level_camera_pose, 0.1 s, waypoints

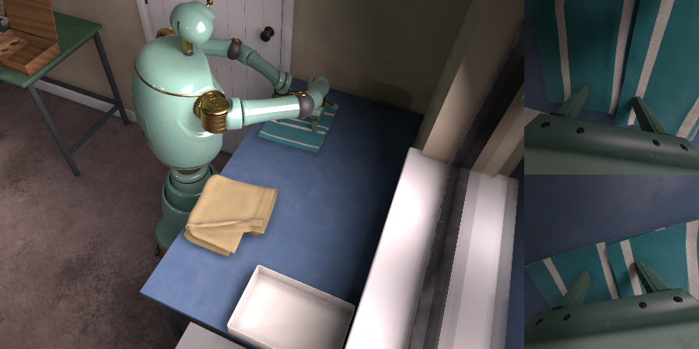R 255 1314 1376, 9 99 -5, -41 -1 -91, 80. L 94 1308 1446, 5 99 12, -41 13 -90, 80. Base. Camera 1338, 0 77 63, 100 0 0
R564829594509599495459499409080 L524827612505599512459513410080 B500500500

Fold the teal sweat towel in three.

R564828594510599495461499408080 L523826612505599512461513409080 B499500500
